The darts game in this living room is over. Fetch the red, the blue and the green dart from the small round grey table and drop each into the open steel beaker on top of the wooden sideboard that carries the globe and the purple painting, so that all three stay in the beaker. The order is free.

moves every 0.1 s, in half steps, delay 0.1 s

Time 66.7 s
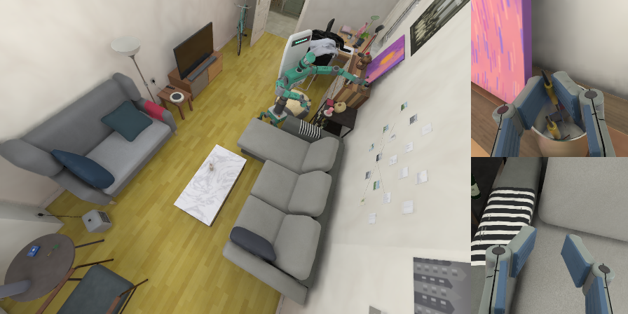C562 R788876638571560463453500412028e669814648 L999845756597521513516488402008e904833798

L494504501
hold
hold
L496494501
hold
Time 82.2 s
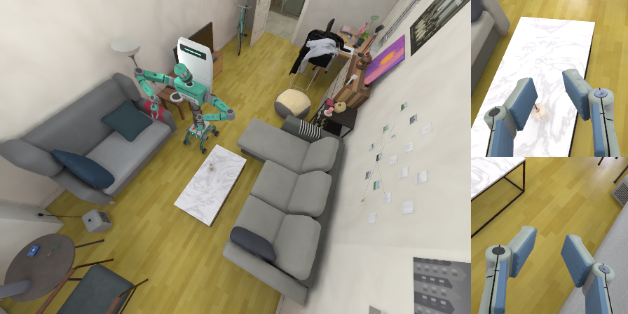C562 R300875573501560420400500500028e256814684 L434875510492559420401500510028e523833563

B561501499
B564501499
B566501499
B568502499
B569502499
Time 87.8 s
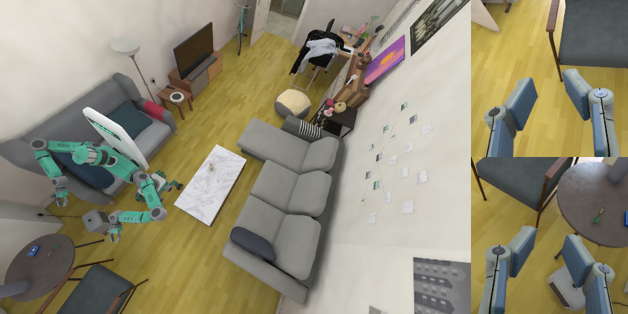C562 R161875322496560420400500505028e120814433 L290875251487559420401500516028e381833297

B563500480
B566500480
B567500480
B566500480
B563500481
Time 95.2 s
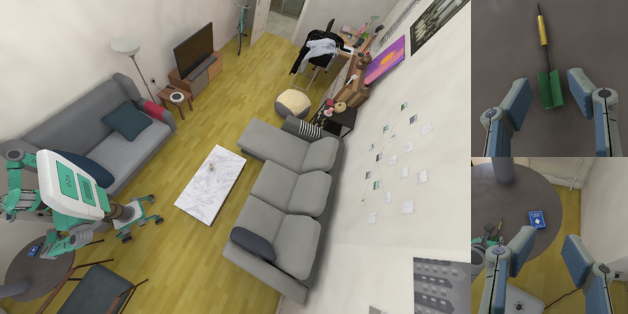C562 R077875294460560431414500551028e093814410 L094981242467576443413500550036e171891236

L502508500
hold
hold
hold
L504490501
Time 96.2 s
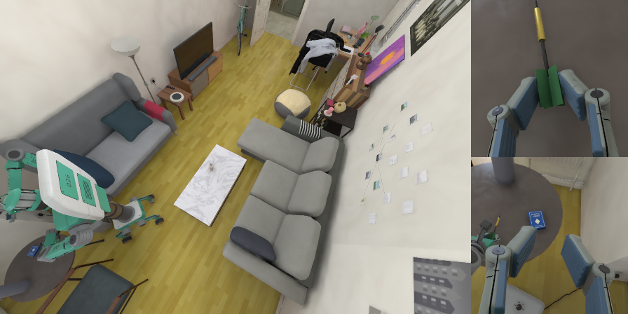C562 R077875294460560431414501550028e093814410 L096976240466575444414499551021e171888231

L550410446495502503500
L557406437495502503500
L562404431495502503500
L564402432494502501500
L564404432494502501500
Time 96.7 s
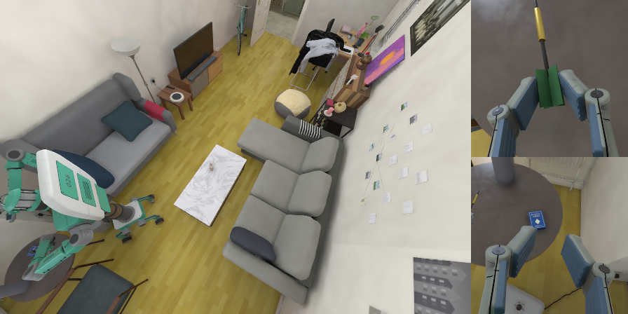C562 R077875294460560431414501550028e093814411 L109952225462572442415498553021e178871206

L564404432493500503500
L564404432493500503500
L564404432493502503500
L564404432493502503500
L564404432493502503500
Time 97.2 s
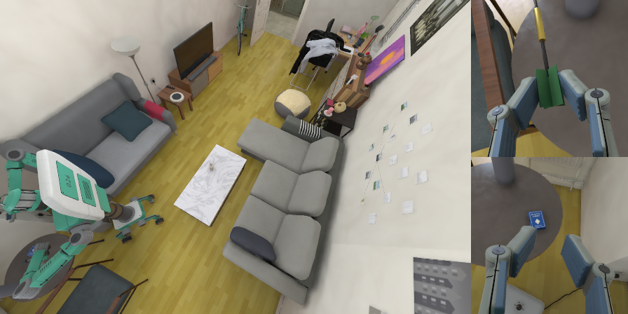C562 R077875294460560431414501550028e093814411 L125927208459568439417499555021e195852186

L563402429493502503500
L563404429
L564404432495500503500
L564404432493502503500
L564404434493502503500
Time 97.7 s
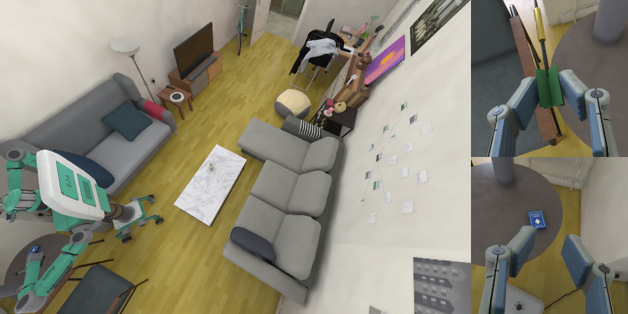C562 R077875294460560431414501550028e093814411 L142902190455564437418499557021e221836173

L564406436493502503500
L559412439495502503500
L552420444495502503500
L542436456
L529454470496500501500
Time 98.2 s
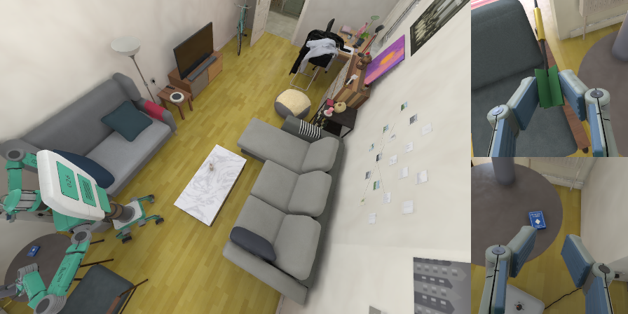C562 R077875293460560431414500550028e093814411 L158879173452560436419499559021e258831170

L514474486
L505488497
hold
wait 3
L499498504
hold
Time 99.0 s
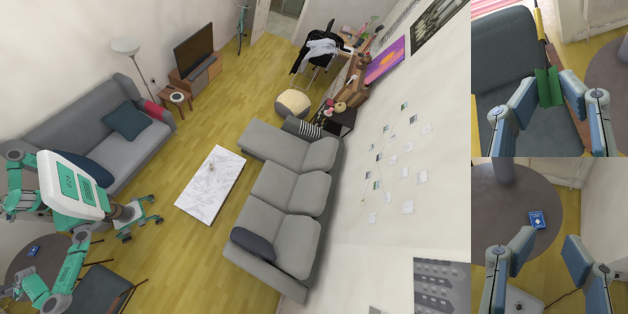C562 R077875293460560431414500551028e093814411 L159876170452559435419500559021e261831170

L499496504
hold
hold
hold
B498500503
B494498514
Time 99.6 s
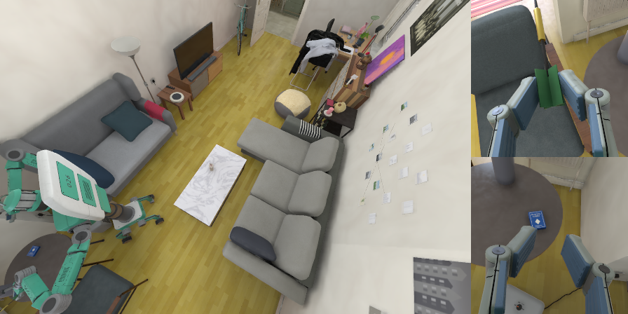C562 R077875293460560431414500551028e093814411 L159876171452559435419500559021e261831170

B488495529
B482492543
B477490555
B473489565
B470487571
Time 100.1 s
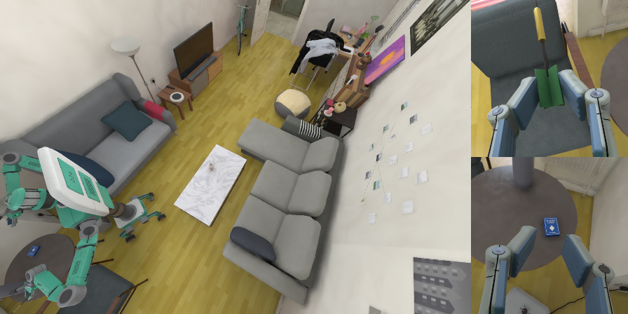C562 R086875283468560426408500540028e088814402 L182876171460559430413500549021e283831183

B469487574
B470487574
B471487570
B474488562
B478491552
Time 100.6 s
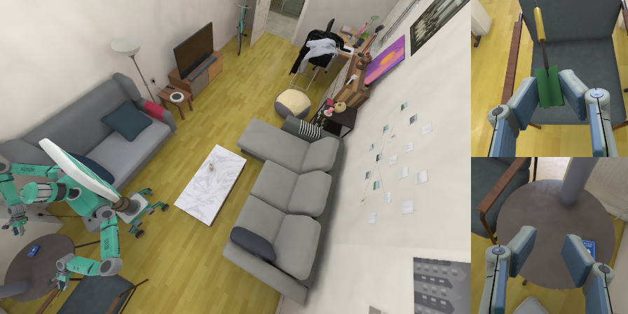C562 R113875264490560420401500512028e080814377 L236876184481559421403499523021e333831228

B484494540
B490496525
B496499510
B498500502
B495500499
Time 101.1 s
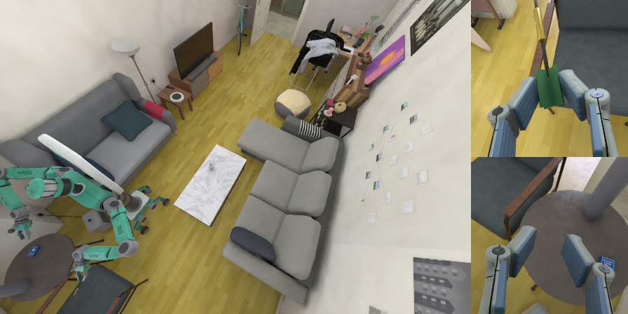C562 R123875260499560420400500502028e080814370 L254876193490559420401500512021e343831242

B491500499
B487500499
B483500500
B479499500
B476499499
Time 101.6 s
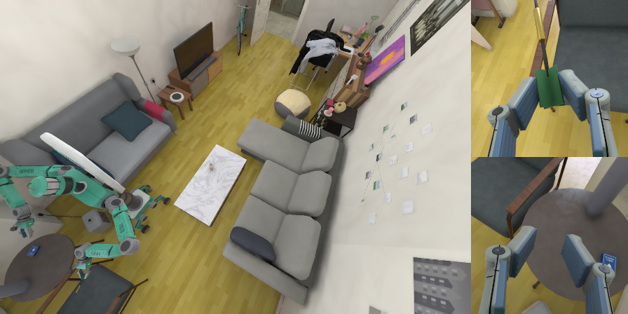C562 R126875264499560420400500502028e082814375 L257876197490559420401500512021e346831246

B473500499
B469500500
B466500500
B462499499
B459500499
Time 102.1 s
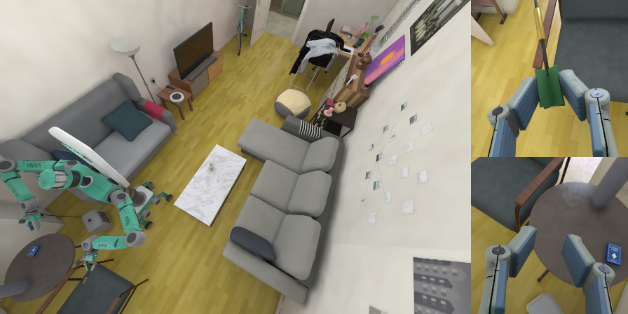C562 R133875277499560420400500502028e090814388 L264876210490559420401500512021e353831260

B456500500
B453500500
B450499499
B447499499
B444499499
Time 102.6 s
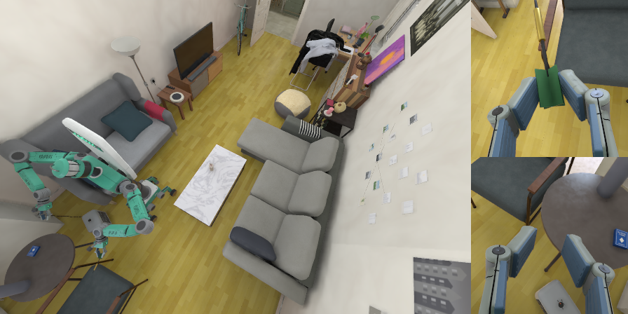C562 R144875299498560420400500502028e101814409 L275876231490559420401500513021e364831280

B442499499
B439500499
B437500499
B435500499
B433499499
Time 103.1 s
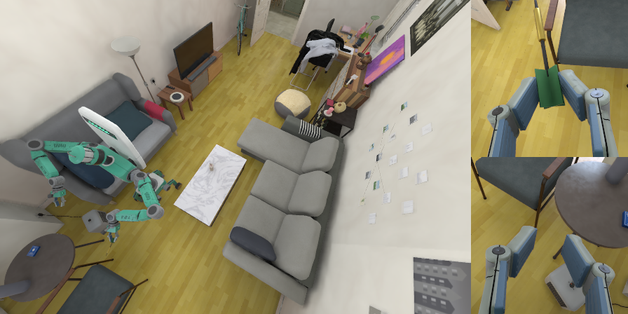C562 R159876326498560420400500503028e117814437 L290876258489559420401500513021e379831307

B431499499
B429499499
B428499499
B426499499
B425500499
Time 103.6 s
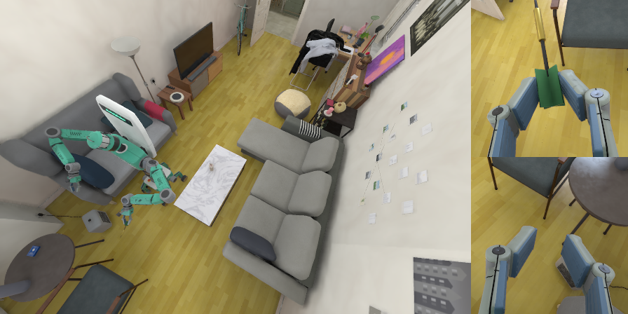C562 R177875359498560420400500503028e135814470 L307876290489559420401500513021e397831339

B424500499
B424499499
B423499499
B422499499
B422499499
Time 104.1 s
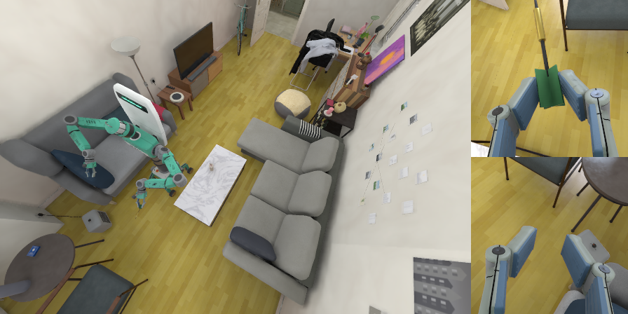C562 R196875394497560420400500503028e155814505 L327876325489559420401500514021e416831373

B422499499
B421500499
B421500499
B422499499
B423499499
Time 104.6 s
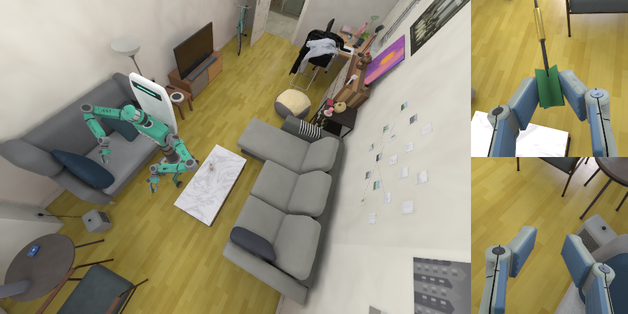C562 R217875431497560420400500504028e176814542 L347876361488559420401500514021e437831409

B423499499
B424500498
B426499498
B427499499
L500498502 B428499500
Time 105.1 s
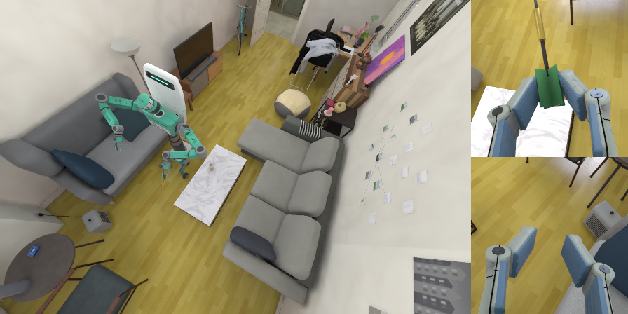C562 R239875470497560420400500504028e200814585 L368876400488559420401500515021e460831450

B429500499
B431500499
B434500499
B436499499
B438499499
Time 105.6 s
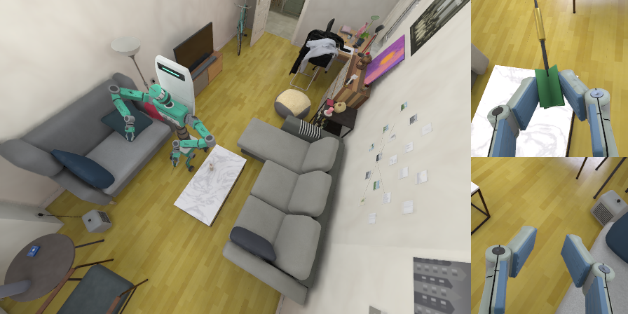C562 R255875499496560420400500505028e215814610 L385876429488559420401500515021e475831475

B440499499
B442500499
B445500499
B448499499
B451499500
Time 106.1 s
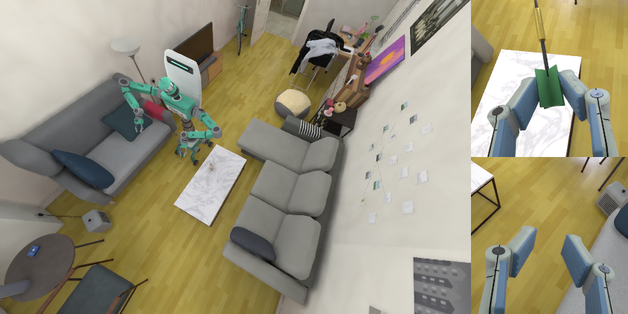C562 R271875527496560420400500505028e231814638 L400876456487559420401500515021e490831502

B453499500
B457500499
B460500499
B463500499
B466500500
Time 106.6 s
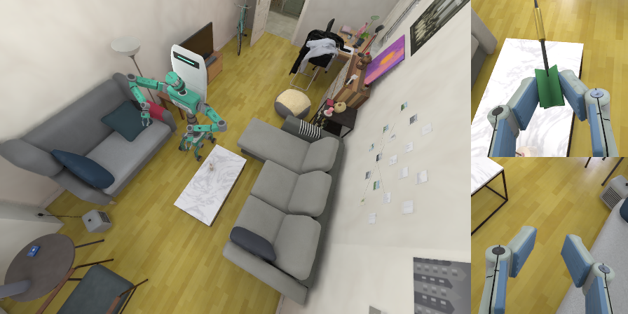C562 R284875549496560420400500505028e245814663 L413876478487559420401500516021e504831526

B470500500
B474499500
B477499499
B481500500
B484500500
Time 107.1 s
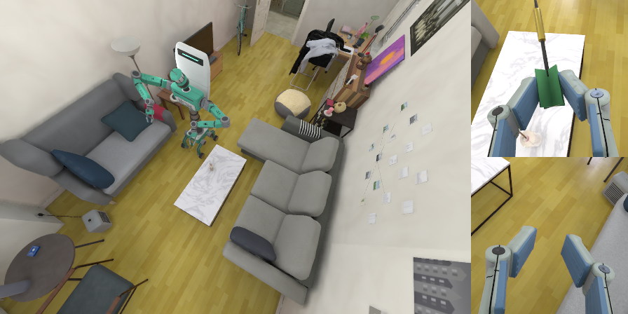C562 R291875561496560420400500505028e251814673 L420876489487559420401500516021e510831536

B488500500
B491500500
hold
B498500500
B496500500
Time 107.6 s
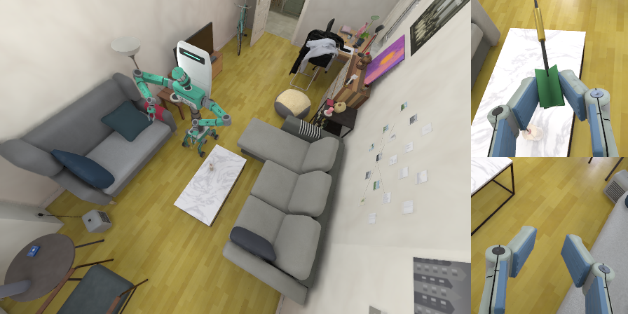C562 R294875566496560420400500505028e254814678 L423876495487559420401500516021e513831541

B490500501
B484501502
B478501502
B473501502
B468501503
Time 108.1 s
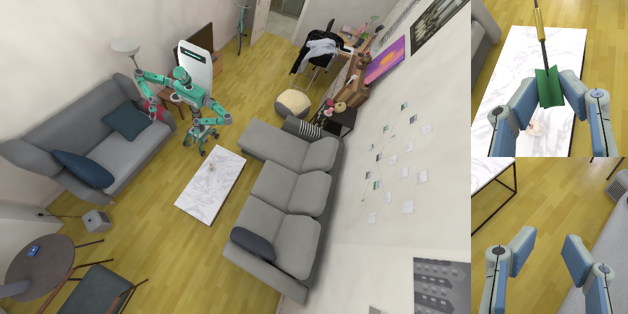C562 R297875571496560420400500505028e258814682 L427876500488559420401500515021e517831546

B463502504
B457502505
B452502505
B449502506
B445502506
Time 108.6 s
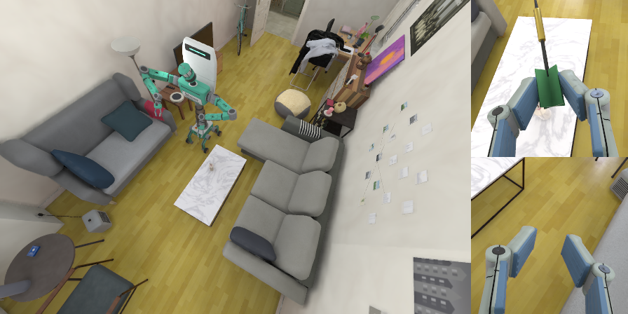C562 R310875586497560420400500503028e269814697 L440876517489559420401500514021e530831565

B441502506
B437503506
B434503507
B431503508
B429502508
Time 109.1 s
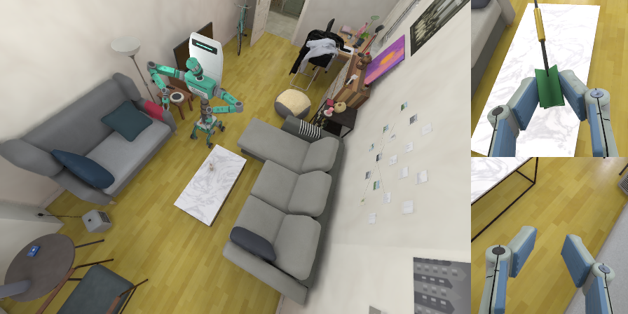C562 R329875611499560420400500501028e285814721 L461876545491559420401500511021e550831595

B427503508
B426503508
B425503508
B424503508
B423503508
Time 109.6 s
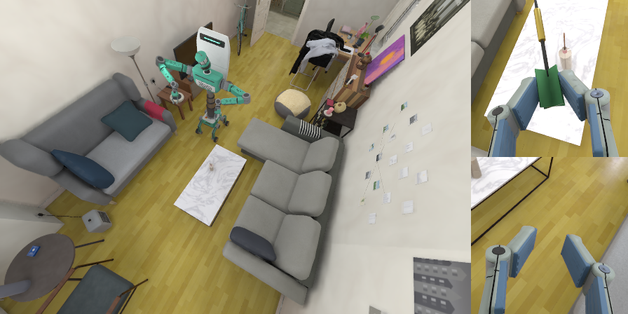C562 R352875641502560420400500498028e305814750 L486876579493559419400500509021e573831632

B424503508
B425503508
B426503508
B427502508
B429502508
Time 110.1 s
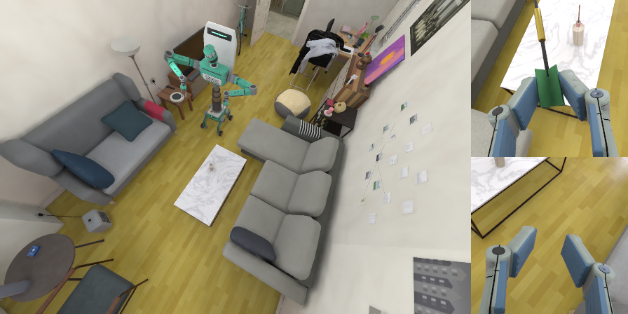C562 R375875673504560420400500495028e324814780 L510876615495559419400500506021e596831670

B432503507
B434503507
B437503507
B441502506
B445502506
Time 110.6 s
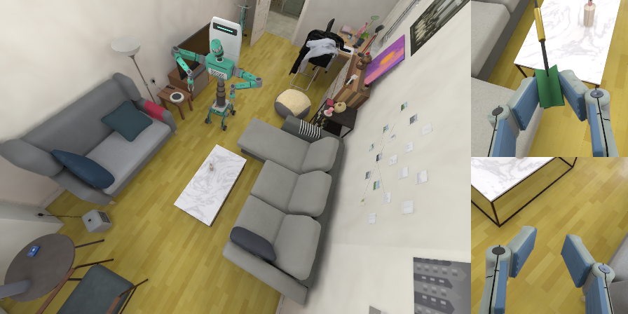C562 R396875705506560420400500492028e343814813 L533876651498559419400500503021e618831712

B449502506
B453502505
B458502504
B463501504
B468501503
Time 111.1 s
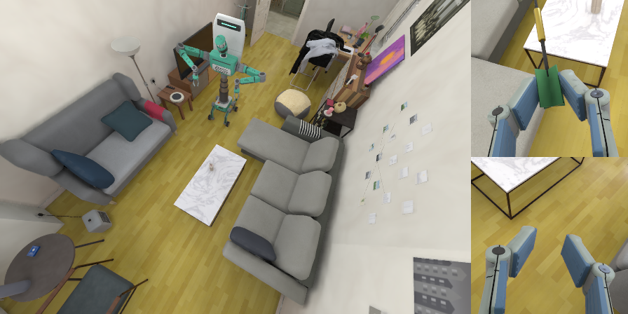C562 R408875724508560420400500491028e352814829 L546876673499559419400500501021e628831732

B473501503
B479501502
B485501502
B490501501
hold
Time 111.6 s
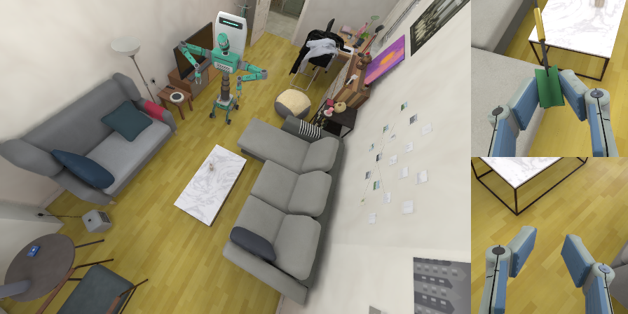C562 R414875736508560420401500490028e358814839 L553876685500559419400500500021e635831745

B499503503
B499509508
B498517514
B497526519
B495533525
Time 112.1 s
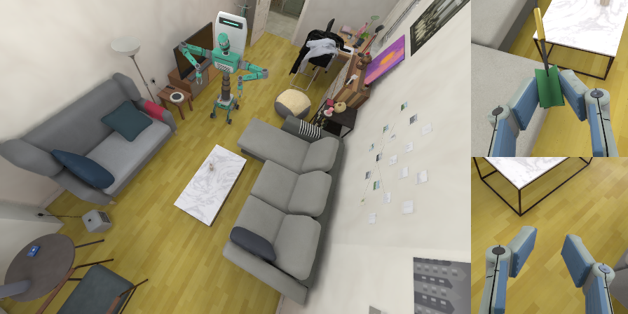C562 R419876734511560420401501487028e361814836 L558875687502559419400501498021e641831748

B494540531
B493546537
B492551541
B491556545
B490560549
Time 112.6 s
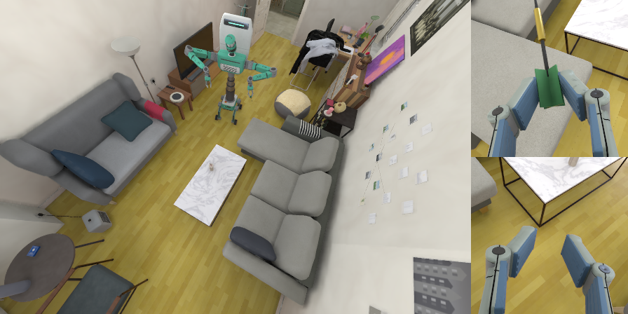C562 R456875719520560422403501475028e386814813 L600876689511559420401500486021e674831761

B489564553
B488568555
B488571557
B488572558
B487572559
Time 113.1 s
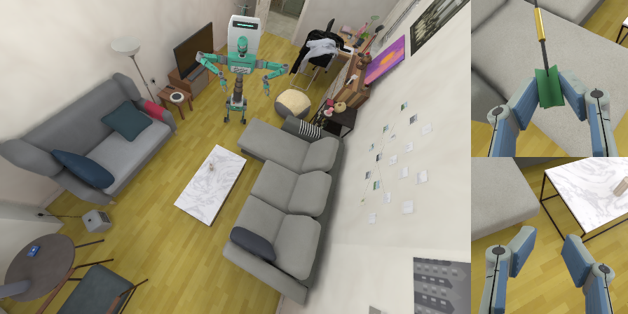C562 R515876705535560428410501457028e428814785 L662876704527559424406500467021e721831788

B487572559
B487572558
B488570557
B489568555
B489564552
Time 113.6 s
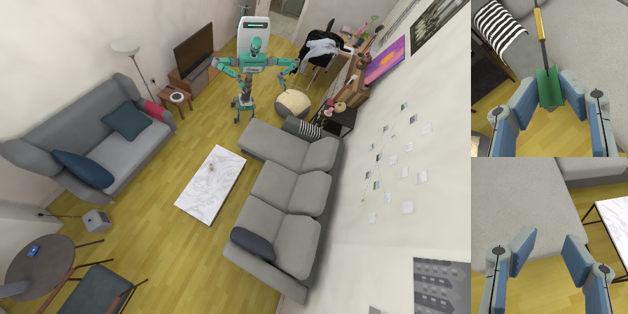C562 R582875704549560437421500439028e479814763 L727876734542559431415500448021e765831828

B490560549
B491555545
B492550541
B493545536
B494538531
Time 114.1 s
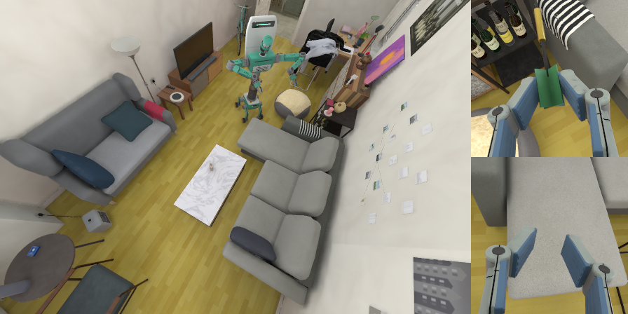C562 R637875713559560446433500426028e524814753 L774876768554559439425499433021e794831867

B496531525
B497524519
B498516513
B499509507
hold
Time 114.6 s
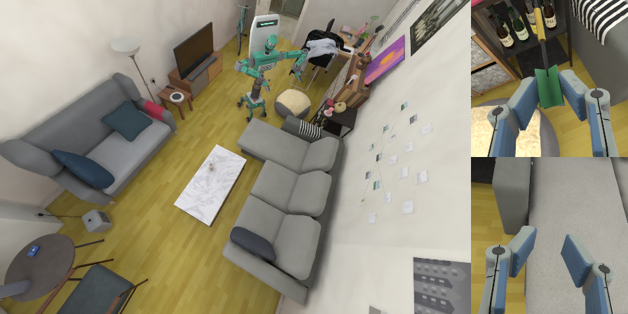C562 R663875721564560451439500421028e547815752 L794876788558559444431499427021e806830888

hold
hold
hold
hold
hold
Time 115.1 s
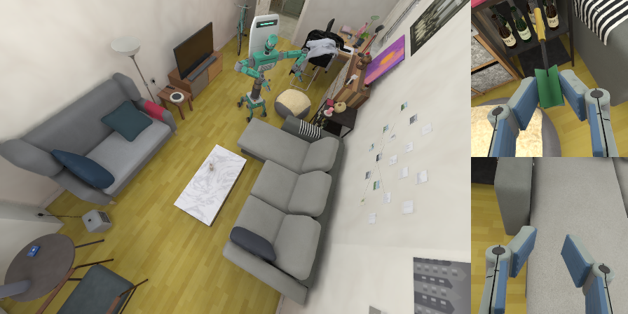C562 R663875721564560452440501420028e548815751 L794876788559559445432500427021e807830889

hold
hold
hold
L498496502
B505502501
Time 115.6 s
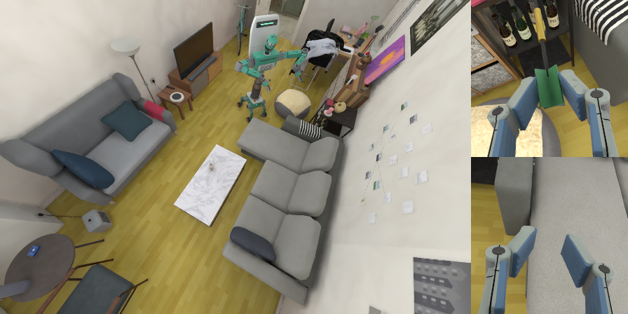C562 R663875722564560452440500420028e549814751 L795876789559559445432500427021e807831890

B513505503
B522510505
B530514507
B539518509
B546520511
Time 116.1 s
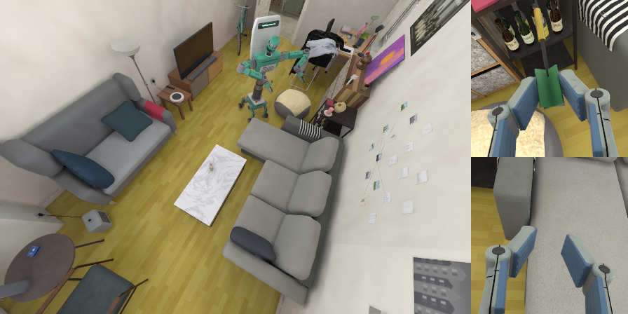C562 R676875713565559453441501419028e562814740 L806875782560559446433500425021e817831884

B552523512
B557525513
B561527514
B563528515
B565529515
